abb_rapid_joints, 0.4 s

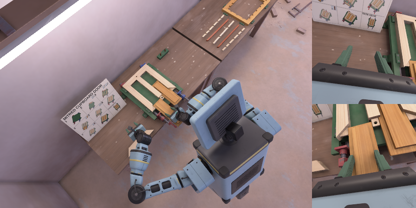R joints 117 1 -109 105 -142 78 104, 504 91 917, 72 16 -67, 23 -97 1, 54. L joints 109 79 -86 125 -134 64 64, 541 395 1004, 73 10 -67, 14 -99 0, 62. Torso joints 422. Base. Camera 121 424 2360, 32 -18 -93, -57 -82 -3
T_ROB_R: MoveAbsJ [117.0,1.5,-108.9,104.8,-142.0,78.2,103.6], vmax, fine, tool0;
T_ROB_R: g_MoveTo 54.1;
T_ROB_L: MoveAbsJ [109.0,78.8,-85.6,124.6,-133.6,63.6,64.5], vmax, fine, tool0;
T_ROB_L: g_MoveTo 61.7;
Set_torso [422.1];
Set_base [0.0,0.0,0.0];

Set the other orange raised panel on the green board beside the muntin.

T_ROB_R: MoveAbsJ [116.7,1.1,-108.4,100.4,-141.5,75.4,100.7], vmax, fine, tool0;
T_ROB_R: g_MoveTo 42.4;
